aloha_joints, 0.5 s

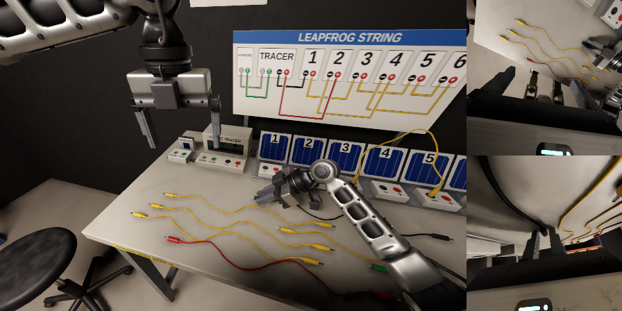R joints 26 28 -25 100 69 -78 136, 467 -89 16, 17 69 -71, -97 25 0, 20. L joints 113 30 -85 100 -67 103 -107, 393 93 276, 0 0 -100, 0 -100 0, 110. Torso joints 433. Base. Head 0 37. Camera 127 0 440, 80 0 -60, 0 -100 0
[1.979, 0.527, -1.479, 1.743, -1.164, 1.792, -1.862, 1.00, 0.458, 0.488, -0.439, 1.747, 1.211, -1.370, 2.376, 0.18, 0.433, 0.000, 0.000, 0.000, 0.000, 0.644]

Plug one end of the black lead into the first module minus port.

[1.979, 0.528, -1.479, 1.744, -1.164, 1.792, -1.862, 1.00, 0.463, 0.491, -0.436, 1.762, 1.212, -1.379, 2.394, 0.00, 0.433, 0.000, 0.000, 0.000, 0.000, 0.644]
